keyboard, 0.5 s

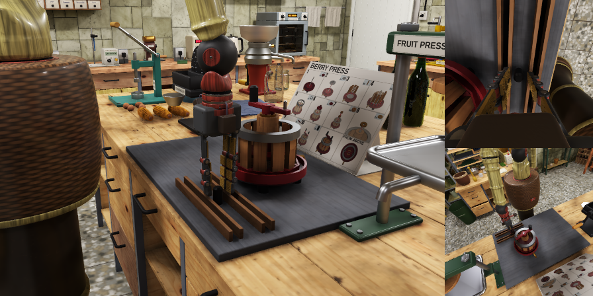R -11 349 817, 0 100 0, -84 0 -54, 37. Base. Camera 1234, 0 31 95, 100 0 0

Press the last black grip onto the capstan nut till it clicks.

> x37
